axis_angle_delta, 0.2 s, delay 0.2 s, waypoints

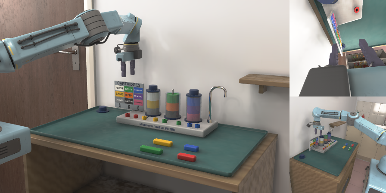R 747 -103 204, 2 0 -100, -100 6 -2, 49. Base. Camera -559 -942 445, 84 50 -22, 51 -86 0

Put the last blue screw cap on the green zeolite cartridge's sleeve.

position: 0.5 3.3 1.1; rotation: 0.00 0.00 1.00 18.0
base: 0.0 0.0 0.0
